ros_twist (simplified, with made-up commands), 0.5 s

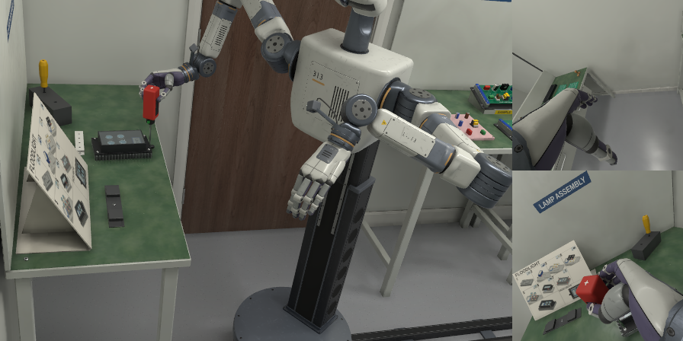R 258 -566 227, 82 36 -44, 41 -91 2, 36, tips 14 22 124, 20 73 125, 4 73 125, -12 73 121, -28 71 109. L 524 217 376, 0 0 -100, -100 0 0, 96, tips 15 12 123, 21 -106 124, 4 -106 125, -13 -107 122, -28 -104 102. Base. Camera 1523 749 1130, -70 -48 -53, -63 76 14

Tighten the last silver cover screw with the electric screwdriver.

right_twist: {linear: {x: -0.035, y: -0.019, z: 0.026}, angular: {x: 0.00, y: 0.00, z: -0.08}}
right_gripper: {position: 0.021}
right_thumb: {thumb_x: 0.002, thumb_y: -0.001, thumb_z: 0.002}
right_index: {index_x: 0.001, index_y: 0.002, index_z: 0.001}
right_middle: {middle_x: 0.000, middle_y: 0.000, middle_z: 0.000}
right_ring: {ring_x: 0.000, ring_y: 0.000, ring_z: 0.000}
right_little: {little_x: 0.000, little_y: 0.000, little_z: 0.000}
left_twist: {linear: {x: 0.000, y: 0.000, z: 0.000}, angular: {x: 0.00, y: 0.00, z: 0.00}}
left_gripper: {position: 0.096}
left_thumb: {thumb_x: 0.000, thumb_y: 0.000, thumb_z: 0.000}
left_index: {index_x: 0.000, index_y: 0.000, index_z: 0.000}
left_middle: {middle_x: 0.000, middle_y: 0.000, middle_z: 0.000}
left_ring: {ring_x: 0.000, ring_y: 0.000, ring_z: 0.000}
left_little: {little_x: 0.000, little_y: 0.000, little_z: 0.000}
cmd_vel: {linear: {x: 0.000, y: 0.000}, angular: {z: 0.000}}
